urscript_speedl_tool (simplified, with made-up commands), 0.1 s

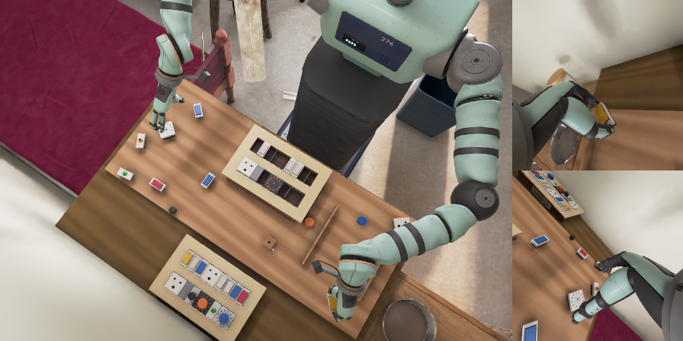R -230 933 392, 0 100 0, -55 0 -83, 81, tips 13 -10 103, 18 89 104, 3 90 105. L 195 993 -96, -14 99 -2, -14 0 99, 25, tips 13 -13 104, 12 -65 105, 5 -37 56. Base. Camera 1107, 0 97 24, 100 0 0

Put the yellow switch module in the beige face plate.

right: speedl(in_tool([0.000, 0.000, 0.000, 0.00, 0.00, 0.00]), a=5)
right: rq_move(0)
right: set_thumb([0.000, 0.000, 0.000])
right: set_index([0.000, 0.000, 0.000])
right: set_middle([0.000, 0.000, 0.000])
left: speedl(in_tool([0.068, 0.215, -0.008, -0.01, 0.02, 0.21]), a=5)
left: rq_move(221)
left: set_thumb([0.000, 0.000, 0.000])
left: set_index([0.000, 0.000, 0.000])
left: set_middle([0.000, 0.000, 0.000])
set_base([0.000, 0.000, 0.00])
